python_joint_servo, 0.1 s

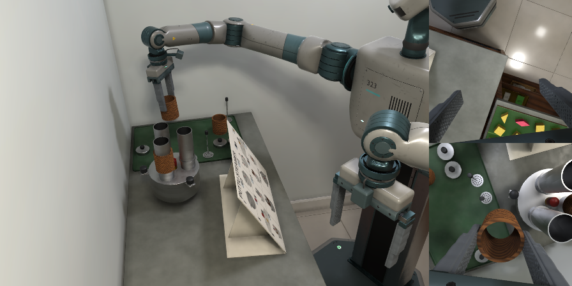R joints 100 80 -90 81 -86 102 -123, 503 -666 307, -4 6 -100, 82 57 0, 68. L joints 114 47 -96 109 -71 96 -118, 547 250 399, 0 0 -100, 0 100 0, 128. Torso joints 754. Base. Camera 1088 548 1050, -44 -69 -58, -82 57 -5
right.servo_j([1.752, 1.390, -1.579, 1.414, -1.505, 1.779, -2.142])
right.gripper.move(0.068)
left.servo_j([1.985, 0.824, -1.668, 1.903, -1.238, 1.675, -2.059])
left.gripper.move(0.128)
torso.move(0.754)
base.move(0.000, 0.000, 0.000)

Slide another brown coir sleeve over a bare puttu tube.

right.servo_j([1.787, 1.351, -1.531, 1.534, -1.432, 1.861, -1.962])
right.gripper.move(0.058)
